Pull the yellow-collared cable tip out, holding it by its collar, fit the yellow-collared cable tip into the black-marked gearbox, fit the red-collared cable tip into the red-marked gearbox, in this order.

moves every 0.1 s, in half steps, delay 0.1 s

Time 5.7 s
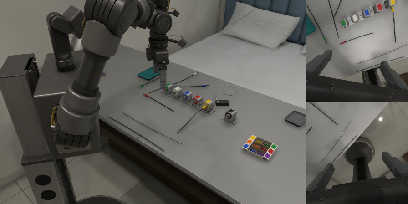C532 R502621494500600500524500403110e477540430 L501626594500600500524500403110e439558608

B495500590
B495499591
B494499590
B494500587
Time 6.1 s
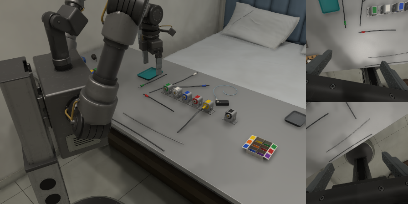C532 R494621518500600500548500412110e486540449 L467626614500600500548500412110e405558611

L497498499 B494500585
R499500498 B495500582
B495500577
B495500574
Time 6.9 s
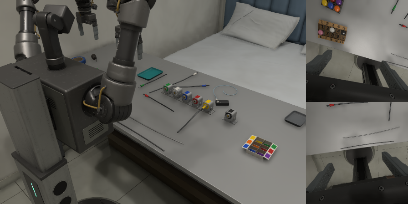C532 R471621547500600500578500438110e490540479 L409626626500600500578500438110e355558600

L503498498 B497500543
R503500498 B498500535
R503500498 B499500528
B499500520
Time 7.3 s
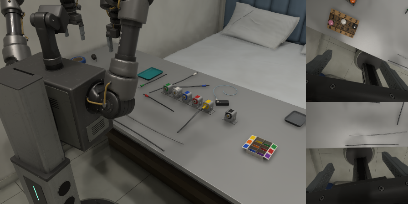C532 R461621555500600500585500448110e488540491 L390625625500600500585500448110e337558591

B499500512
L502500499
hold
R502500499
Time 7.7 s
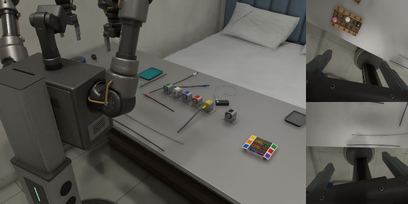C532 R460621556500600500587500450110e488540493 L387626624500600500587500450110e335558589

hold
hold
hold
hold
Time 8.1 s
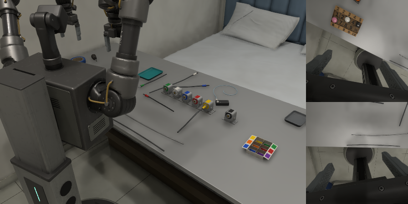C532 R460621555500600500587500450110e488540492 L387626624500600500587500450110e335558589

R500500500500502500500
R503500501500506500500
R505500504501510502500
R506500506501516502500
R508500510502522503500
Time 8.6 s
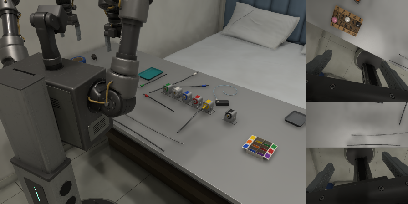C532 R460621556499600501584501446110e489540493 L387626624500600500587500450110e335558589

R510502510502528503500
R511502512502532503500
R514502513502538503500e512506505
R516502516502544503500e514506504
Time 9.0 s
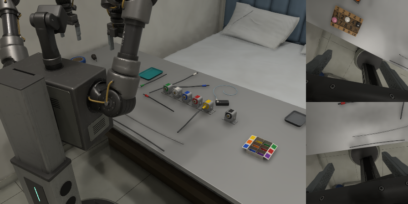C532 R462621558497600502573503432110e492541494 L387626624500600500587500450110e335558589

R520504519503550505500e519508505
R521504521503556505500e523510508
R523504521502560508500e527512508
R526506522502566508500e528514509
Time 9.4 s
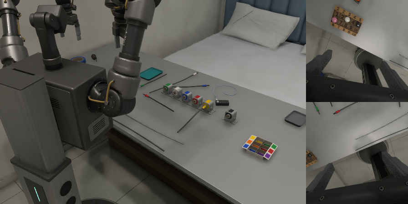C532 R466622562495600505546506412110e495543495 L387626624500600500587500450110e335558589

R532508524500570509500e531516510
R532508525500574509500e531518510
R535510526500578512500e533518509
R537512525500582512500e534520508
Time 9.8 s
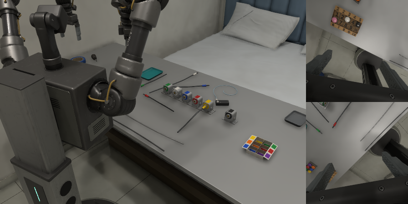C532 R471623566492599508502508400110e501546497 L387626624500600500587500450110e335558589

R541514525498588513500e535522510
R544516526496590514500e536524512
R546518525494594515500e536524512
R550520525494598515500e538526511
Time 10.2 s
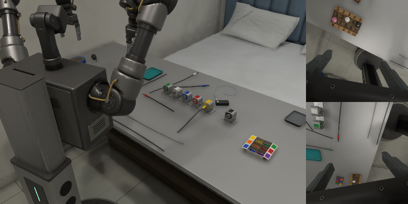C532 R479626571489599511448504415110e508551499 L387626624500600500587500450110e335558589

R554522523493600516500e540528510
R556524522493602516500e539530508
R559528520491604517500e539530508
R560532517491606517500e539532508
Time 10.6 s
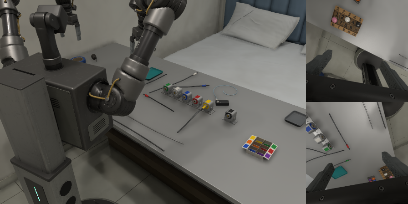C532 R489630575487598515407493463110e515556501 L387626624500600500587500450110e335558589

R562532516489608518500e540534505
R562534513489610518500e538534506
R565538510489610518500e537536505
R566540507488610516500e537536505
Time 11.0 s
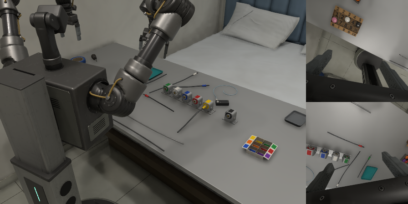C532 R500637578487598517407482532110e522563502 L387626624500600500587500450110e335558589

R566542504486610517500e537538505
R567544501486610517500e534536504
R568546499486610517500e535538501
R568548494487608514500e534538499
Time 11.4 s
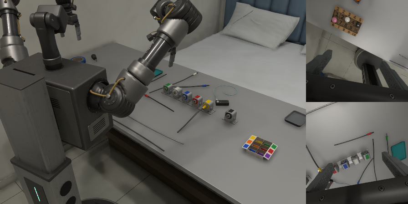C532 R513645579488598518454479586110e529570503 L387626624500600500587500450110e335558589

R566548491487608514500e531536499
R564548487487606514500e530536497
R563550486487604514500e529538498
R561550482486602512500e529538498
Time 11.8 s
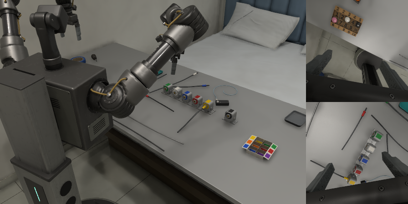C532 R525654577490598517522486596110e535577503 L387626624500600500587500450110e335558589

R562550479487600510500e526536497
R558548477487598510500e525534495
R554548474489594509500e524534494
R553548473488590507500e522534495
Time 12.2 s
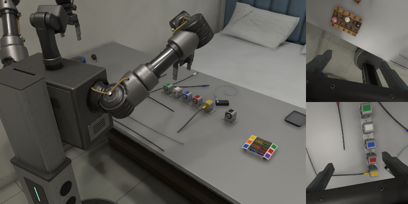C532 R535662574493599514571495570110e539582502 L387626624500600500587500450110e335558589

R551546472490586506500e522534495
R548544471489582504500e519530494
R542542469490578503500e518528492
R542540469490572503500e515526494
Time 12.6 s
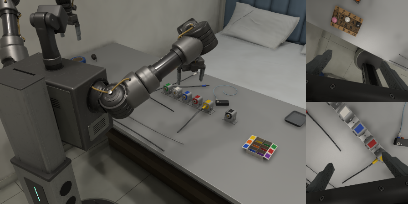C532 R546672568496599509599503514110e544589501 L387626624500600500587500450110e335558589

R538538470492568502500e516526491
R535534472491564500500e512524493
R531532474493560499500e512522493
R529528475493554499500e510520494
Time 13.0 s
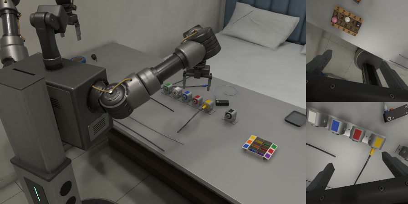C532 R553679563498600505596504471110e546594500 L387626624500600500587500450110e335558589

R525526475495546498500e510516494
R521522477495540498500
R519520480496536500500
R516516484497532499500
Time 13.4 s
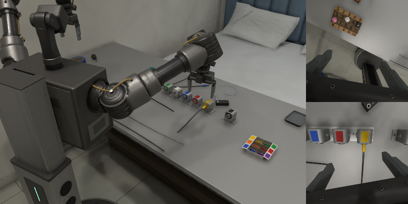C532 R557683559499600502583502444110e548597499 L387626624500600500587500450110e335558590

R513514486497526499500
R508510489497518499500
R505506493497512499500
hold
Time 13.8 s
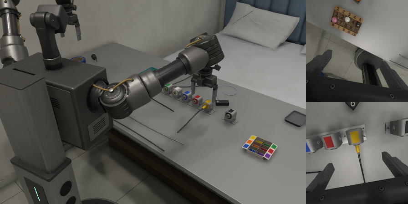C532 R560686556500600500573500431110e549599498 L387626624500600500587500450110e335558590

R502500499
hold
hold
R500512500500500500460
R501526502500500500460
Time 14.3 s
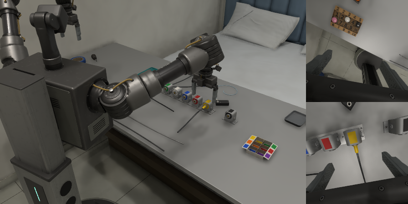C532 R560686556500600500571500430110e549599498 L387626624500600500587500450110e335558590

R504550503500500500460
R505562504500500500460
R505564504502500499460
R502554503502500499460
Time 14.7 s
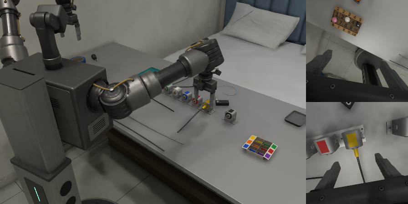C532 R561695556500600500571500430070e550606500 L387626624500600500587500450110e335558590

R501540502502500499465
R500528500
R500514500
hold
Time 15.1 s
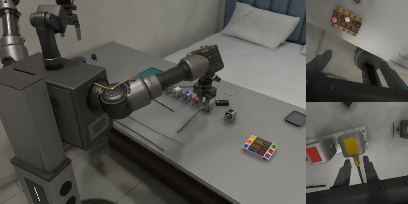C532 R561703557500600500571500430028e551610501 L387626624500600500587500450110e335558590

hold
R500500500500500500472
hold
hold
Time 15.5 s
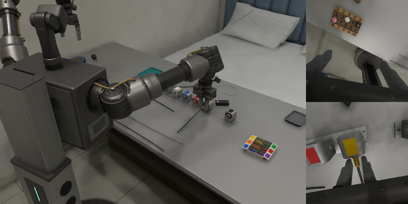C532 R561703557500600500571500430011e551610501 L387626624500600500587500450110e335558590

hold
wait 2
R492500490
R484500484
R474500473
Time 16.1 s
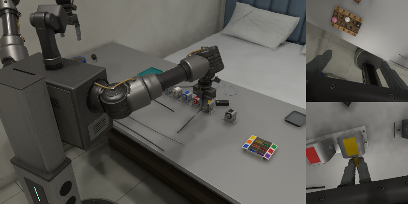C532 R560703556501600501571500430010e551610499 L387626624500600500587500450110e335558590

R469496469
R473480472
R481462478
R495442482
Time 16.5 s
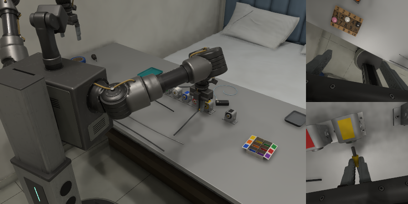C532 R555700551501600501571500430010e553608494 L387626624500600500587500450110e335558590

R505430481
R520430475
R530440472498502501500
R532458475
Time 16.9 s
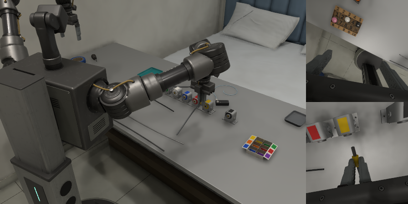C532 R557689547500600501571500430010e553603489 L387626624500600500587500450110e335558590

R523472483
R511488491498500501500
hold
hold
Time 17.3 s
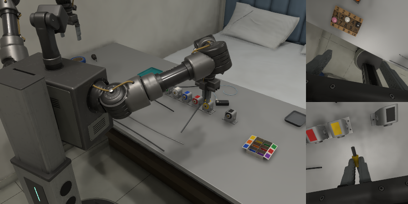C532 R561684544500600500571500429010e554600486 L387626624500600500587500450110e335558590

hold
hold
R508504489502500503500
R520510475506500506500
R538520454510500510500
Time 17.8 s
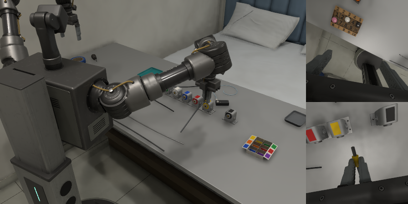C532 R562685543498600501571502429010e555601484 L387626624500600500587500450110e335558590

R553528439514498513500
R562534426515498515500
R563540428515500515500e515532416
R550552447513500511500
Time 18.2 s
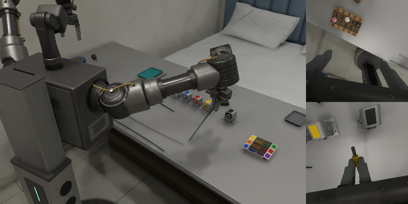C532 R573691530489599510571515431010e559608468 L387625624500600500587500450110e335558590

R538562470508500507500
R523558492
R517544506e505536513
R512524514
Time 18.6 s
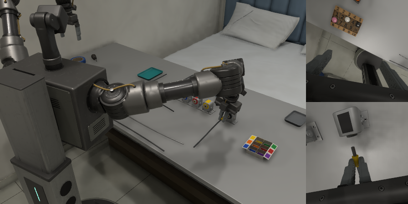C532 R579701527486598513570520432010e560614466 L387626624500600500587500450110e335558589

R511510512
R507502508
hold
hold
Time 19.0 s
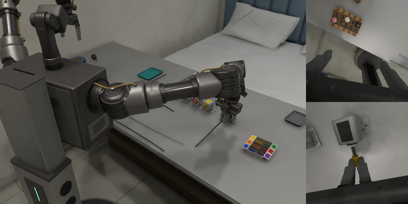C532 R580703529486598514570519431010e560616469 L387626624500600500587500450110e335558590

hold
R504500503
R509500509
R514500513501500502500
R512498514
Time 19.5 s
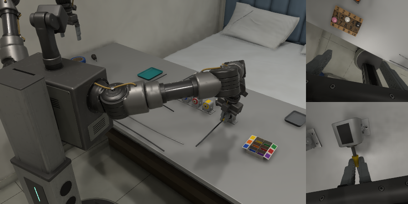C532 R581703530486598514570520431010e560616471 L387626624500600500587500450110e335558590

R512498514503500501500
R508500510505500504500
R506500506508500507500
R503498505509500509500
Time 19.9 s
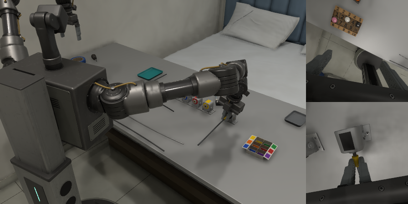C532 R583703532483597516569523432010e560616473 L387626624500600500587500450110e335558590

R503498505509500509500
R506498506509500509500
R507498508508500507500
R508500510
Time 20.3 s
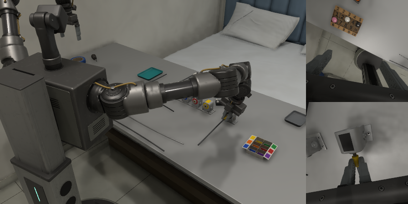C532 R583703532477595521568531434010e560618472 L387625624500600500587500450110e335558590

hold
R506500506497500495500
R506500506494500494500
R508500507493500492500
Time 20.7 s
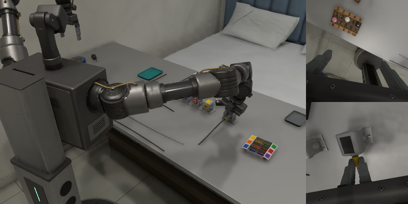C532 R584703533479596520568529433010e560618474 L387625624500600500587500450110e335558590

R508500507
R506500506498500497500
R505500504
R506500506
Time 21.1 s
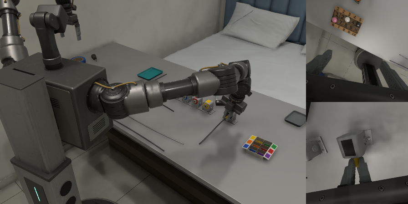C532 R585703533481596518569526433010e559617475 L387625624500600500587500450110e335558590

R507500508
hold
hold
R508500510
hold
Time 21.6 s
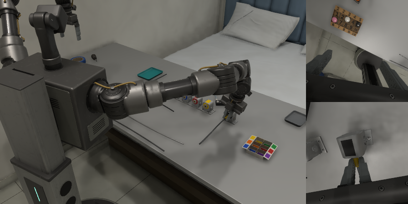C532 R585703533481596518569526433010e559617476 L387625624500600500587500450110e335558590

hold
hold
R504500507
R502500503
R498500501
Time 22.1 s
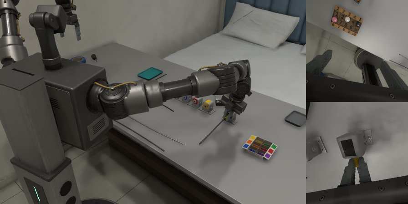C532 R585703533481597518569526432010e559617476 L387625624500600500587500450110e335558590

R496500497
hold
hold
R496498497500500500500
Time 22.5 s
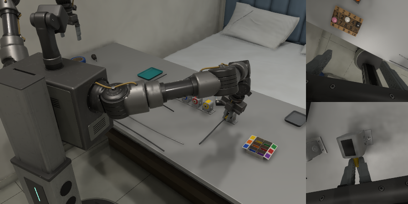C532 R585703534482597518569526432010e559617474 L387626624500600500587500450110e335558590

hold
hold
hold
R502498503
R504498507500500500518
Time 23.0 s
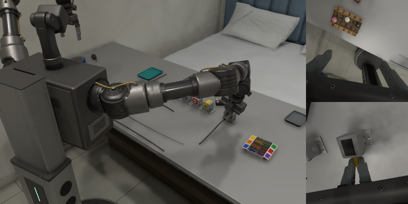C532 R585703533482597519569526432010e559617474 L387626624500600500587500450110e335558590

R507498508
hold
R504500503
R500502500
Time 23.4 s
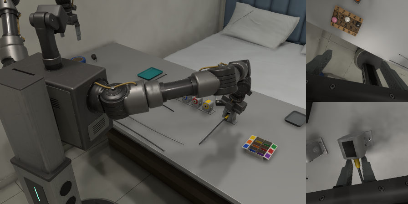C532 R585703534481597519569526432028e559617476 L387626624500600500587500450110e335558590

hold
hold
hold
hold
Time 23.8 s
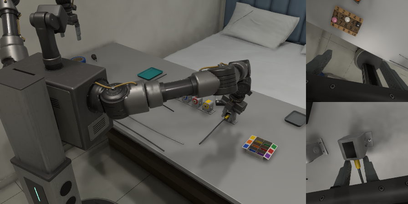C532 R585703534482597519569526432028e559617476 L387626624500600500587500450110e335558590

R502484495500500500508
R502466487500498500500
R499436478499490498500
R490422474498480497500
R467428491499470494500
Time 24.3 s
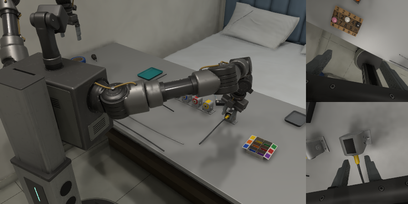C532 R586698532482597518570526434036e559615474 L387626624500600500587500450110e335558590

R443450516499464494500
R421474547499462494500e492472518
R411490566499462494500e490478540
R404498574499462494500e488484552
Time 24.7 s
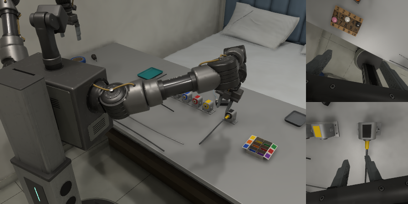C532 R575687536482598513585522452036e558607474 L387625624500600500587500450110e335558589

R402500575499464494500e487486558
R400502576501464493500
R403500577502464495500
R402500575502464495500
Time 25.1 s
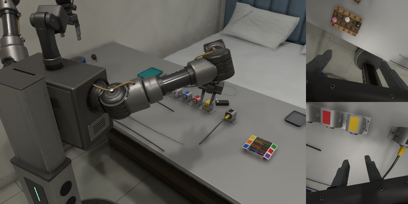C532 R556687550485598509595517474036e555604486 L387625624500600500587500450110e335558589

R402500575500464496500
R402500575499464494500e460484589
R403500577499462494500e453482593
R403500577501462493500e447484594
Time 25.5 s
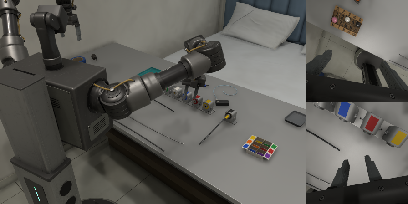C532 R538687564487599505599513497036e548602503 L387626624500600500587500450110e335558589

R403500577501464493500e441490592
R403500577501464493500e434492592
R403500577501464493500e427492591
R403500577502464495500e420494590
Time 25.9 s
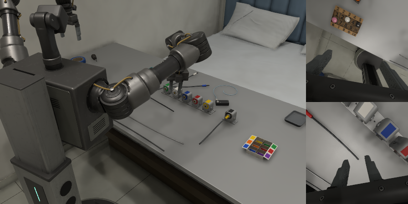C532 R520687578491600502598509520036e535600520 L387626624500600500587500450110e335558589

R404502574502464495500e414496587
R407508575501462493500
R410518573501462493500
R419538564501464493500
